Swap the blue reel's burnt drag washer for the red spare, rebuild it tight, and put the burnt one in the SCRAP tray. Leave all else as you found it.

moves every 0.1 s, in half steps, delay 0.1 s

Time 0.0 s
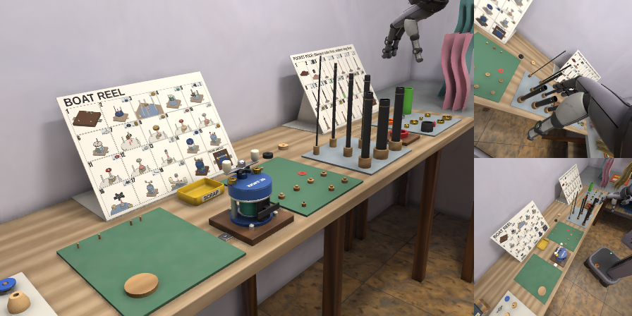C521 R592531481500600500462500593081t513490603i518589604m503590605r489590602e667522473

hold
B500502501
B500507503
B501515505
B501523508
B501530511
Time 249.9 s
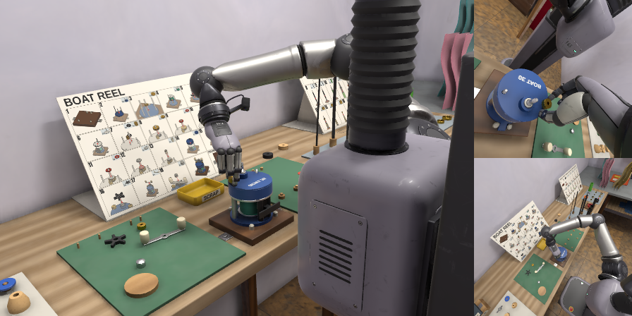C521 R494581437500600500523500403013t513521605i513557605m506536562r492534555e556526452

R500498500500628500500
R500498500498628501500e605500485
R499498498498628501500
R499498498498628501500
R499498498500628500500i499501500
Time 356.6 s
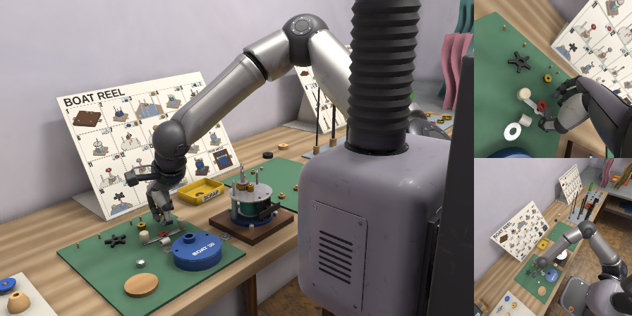C521 R458603431507598480449521584015t514520591i514558591m505536562r491534555e530516435

R501520493
R500516496
R501512497
R501506497
hold
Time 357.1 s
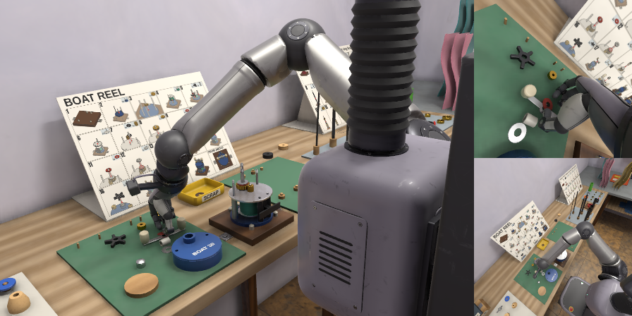C521 R458607430506598479450521584015t514520591i514558591m505536562r491534555e529518436

hold
hold
R499500498
hold
hold
hold
R502500499
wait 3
Rt501505500i501492501
Ri501491501
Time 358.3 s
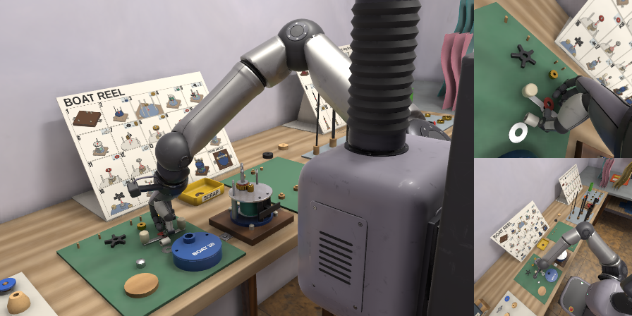C521 R458608430506598480450521584015t514520591i514558591m505536562r491534555e529518436

Ri500495500
Rt500500499
Rt500502498i500497497
Rt500503498i501495498m500500497r500500497
R499500498
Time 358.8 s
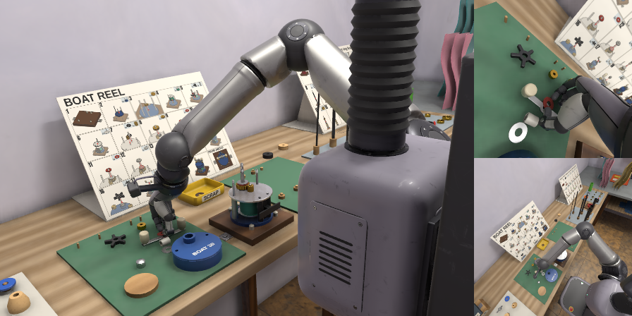C521 R458608430506598479450521584010t514522591i515553592m506536562r491534555e529518436

hold
R499502498m500500497r500500498
Rr500500498
hold
Rm500500497r500501498
hold
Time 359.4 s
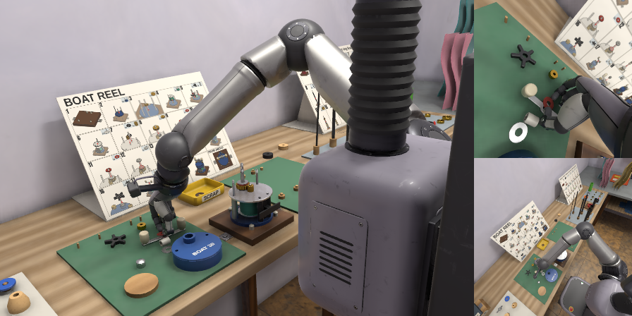C521 R458608430506598479450521584010t514523591i515554592m506536557r491534551e529518436

R499500498
Rm500501499r500501499
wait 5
R501494497
R501486497
R499478498
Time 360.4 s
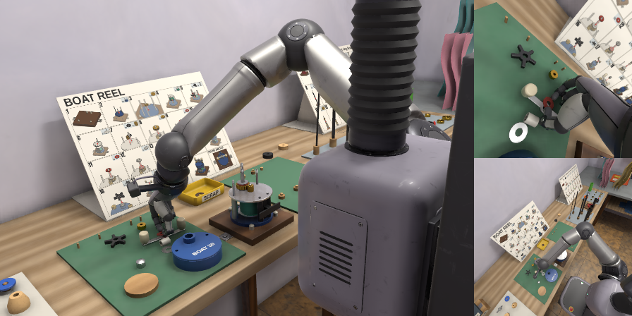C521 R458607430506598479450521584010t514523591i515554592m506537554r491535549e529518436

R500476500
hold
hold
R499498498
R499498498
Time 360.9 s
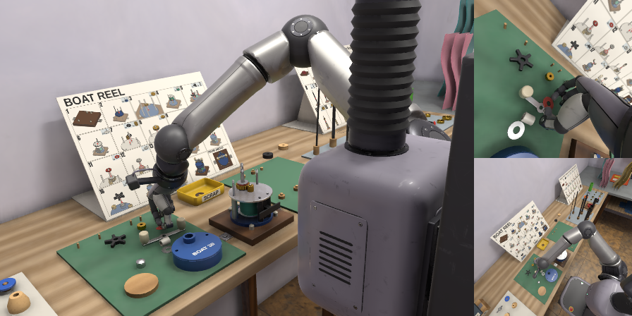C521 R458604430506598479450521584010t514523591i515554592m506537554r491535549e530517435

hold
Ri501494497r500500499
R501490497
R501480497
R499472498
R502466499500498500500
R507448501504482503500
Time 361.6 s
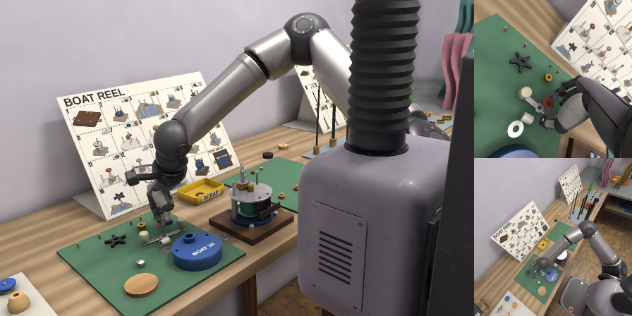C521 R458601430506598479450521584010t514523591i515554592m506537554r491535548e531515435

R517430503507464505500e559478515
R533418508508452507500e587478526
R550416515508448507500e606486532
R567424522509448509500
R580434525509446509500
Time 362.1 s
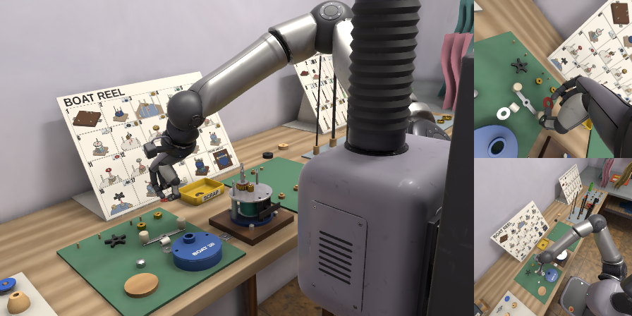C521 R463587432507599485430515570010t514523591i515554592m506537554r491535548e545511439

R587444526509446509500
R592454527508446507500
R593462529508448507500e638564529
R595472528508448507500
R588482527508446507500
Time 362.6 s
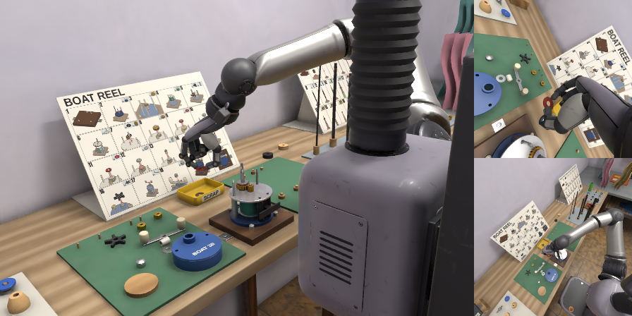C521 R482575438504600494407506537010t514523591i515554592m506537554r491535548e575517446

R579492523508448507500
R561504519506464504500
R545512513
R526512507502494499500
hold
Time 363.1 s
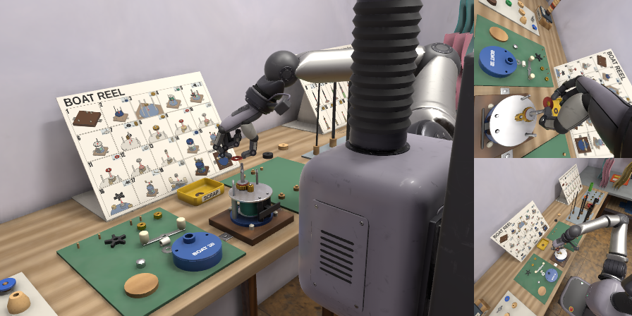C521 R498574444500600500400500507010t514523591i515554592m506537554r491535548e595534447

hold
hold
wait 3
R498498501
R499498503
hold
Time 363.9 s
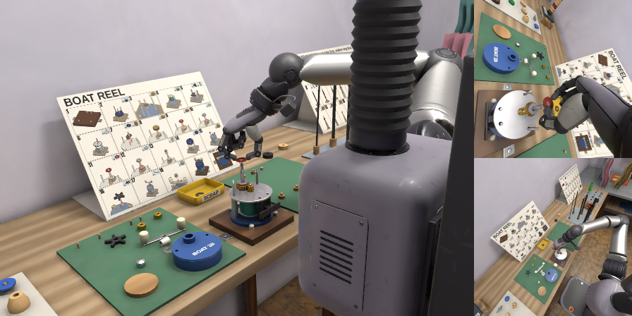C521 R499575445500600500400500506010t514523591i515554592m506537554r491535548e597535447

R498502501
R497506499
R499510498
R499512498
R499514498
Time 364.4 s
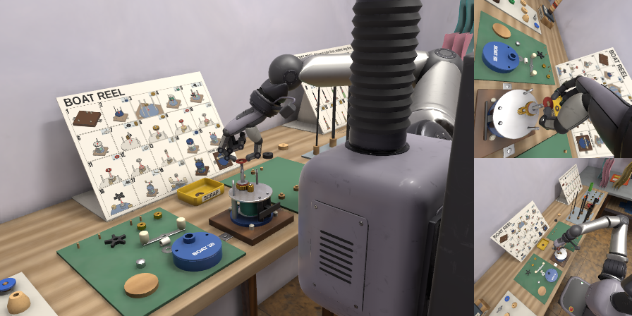C521 R499576445500600500400500506010t514523591i515554592m506537554r491535548e597535447

R499514498
R499514498
R499512498
R499512498
R499512498
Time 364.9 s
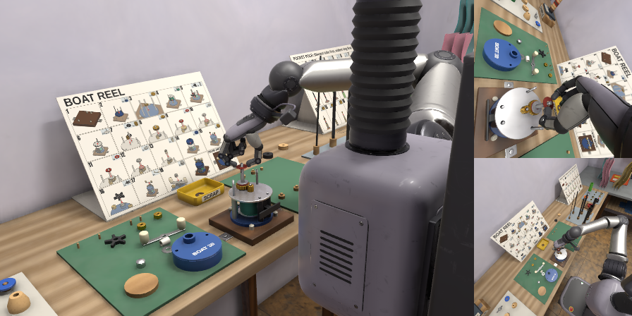C521 R499579445500600500400500506010t514523591i515554592m506537554r491535548e597536448

R499514498
R499514498
R499514498
R499512498
R499512498
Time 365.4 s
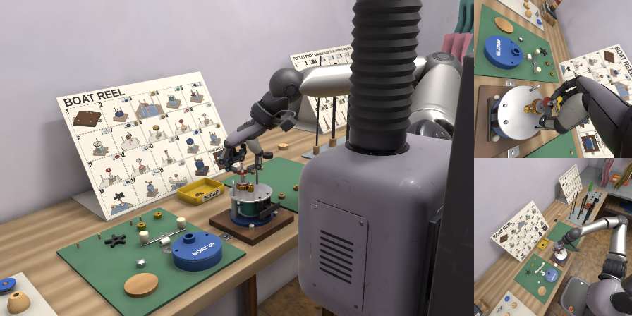C521 R499582445500600500400500506010t514523591i515554592m506537554r491535548e597537448

R499512498
R497512499
R497514499
R499514498
R499514498
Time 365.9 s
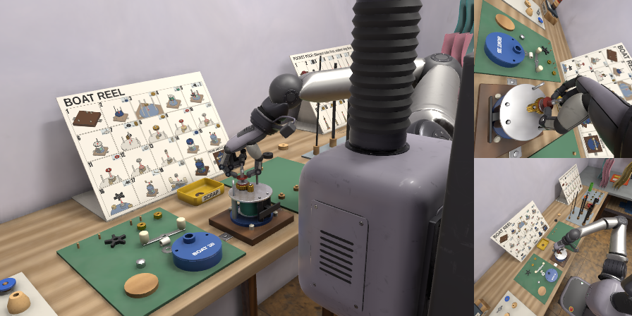C521 R499585445500600500400500506010t514523591i515553592m506537554r491535548e597538448

R499510498
hold
hold
Rt499503499
hold
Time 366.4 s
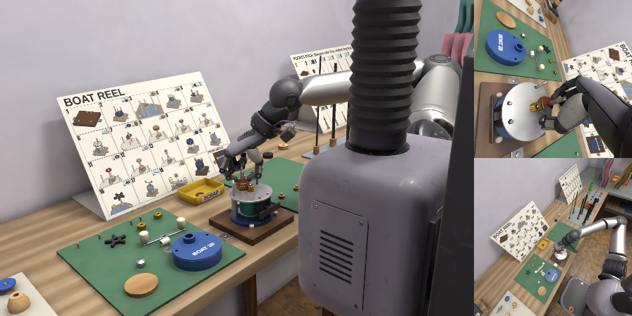C521 R499587445500600500400500506010t514523591i515553592m506537554r491535548e597538448

hold
hold
hold
Rt500502499i501495498
Rt500501499i500498499
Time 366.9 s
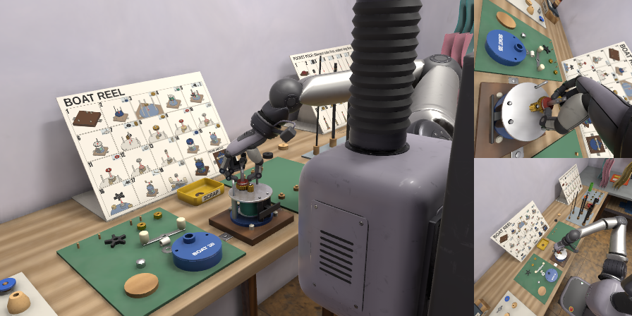C521 R499587445500600500400500506010t513522591i515553592m506537554r491535548e597538448

Rt500499500i500501500
Rt500498500i500502500
Rt500496500i500504500
Rt500498500
hold
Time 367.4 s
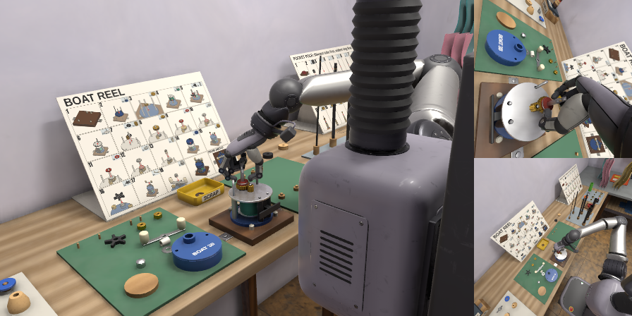C521 R499587445500600500400500506014t513520591i515556592m506537554r491535548e597538448

hold
R499498498
R499486498
R499472498
R500460500i499502500m500500501r500500501
R500456500i499501500m500499504r500499504
R499456498t501501499m500499506r500499505
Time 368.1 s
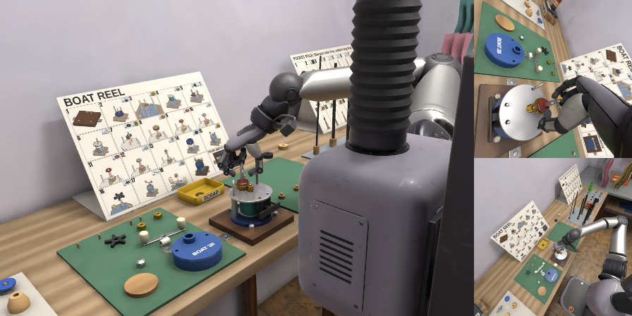C521 R499583445500600500400500506015t513520591i514557592m506537554r491535548e597537448

R496458497500498500500m500499506r500499505
R478462484500486500500r500499504
R457470468500472500500m500500502e455466509
R431486447500462500500e427454515
R412504432500458500500m500501501e403454517
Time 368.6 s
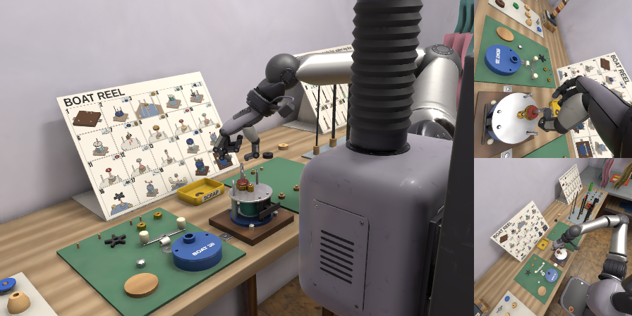C521 R497574443500600500400500499014t514520590i514558592m506536561r491534555e594533448

R401522424498456501500e388460518
R400536423498456501500e378474517
R404550425498456501500e376492516
R409560430498456501500e378510515
R419572438499456503500e388530514
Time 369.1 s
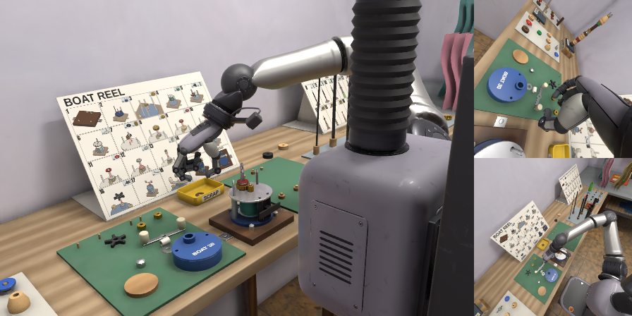C521 R477579428501600500406501467014t514521590i514558592m506537562r491533555e570525451

R433580447501456502500e399546513
R452580462501456502500
R467574474499458503500
R481562485498470501500
R491550491500484500500
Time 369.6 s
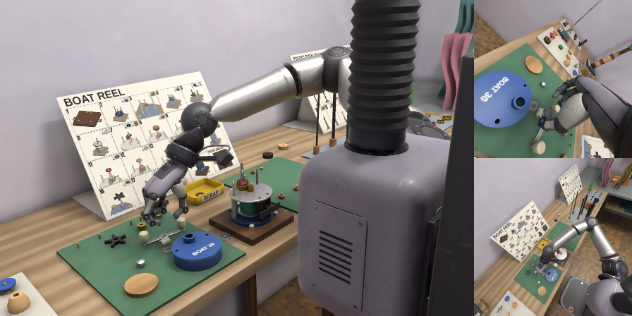C521 R463595417501600500422500438014t514521590i514558592m506537562r491533555e549534454

R497532495
hold
hold
hold
hold
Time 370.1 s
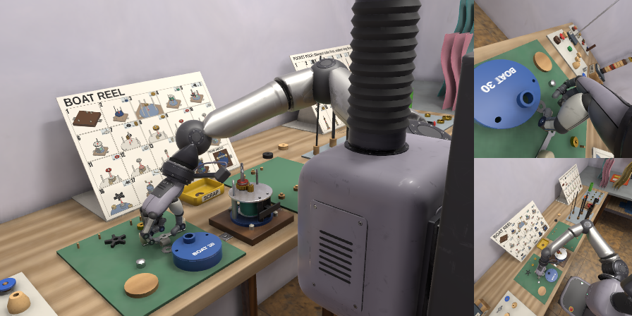C521 R462602416501600500426500432014t514521590i514558592m506537562r491533555e545538454

R500504500
R500508500
R500516500
R500520500
R499520498
R499518498
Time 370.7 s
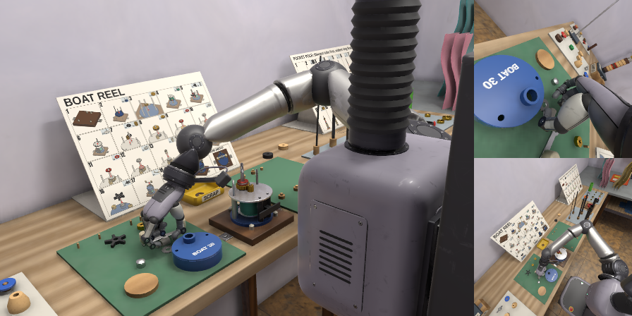C521 R462605416501600500426500432014t514521590i514558592m506537562r491533555e545539454

R499514498
R501512497
hold
hold
hold
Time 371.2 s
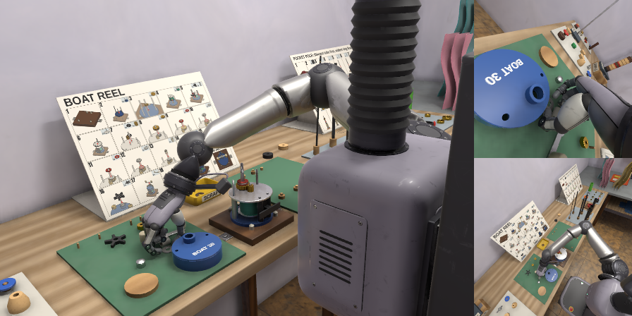C521 R462608416501600500426500432014t514521590i514558592m506537562r491533555e544540455

R500500500
hold
R500502500
R499504498
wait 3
Rt501505500i501495500
hold
hold
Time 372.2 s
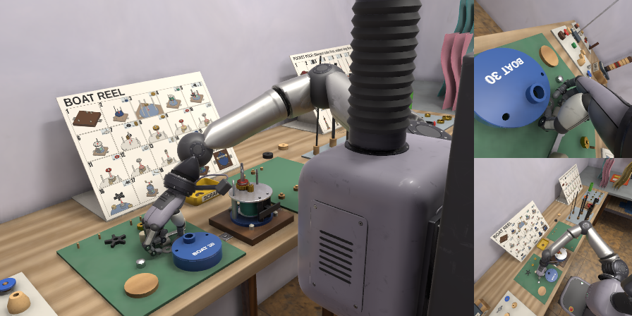C521 R462609416500600500426500433013t514521590i514557591m506537562r491533555e544541455

Rt500499500i499500500
Rt500501499i500498499m500500499
Rt500502498i500496498m500500497r500500498
hold
R499502498t500504499m500500497r500500497
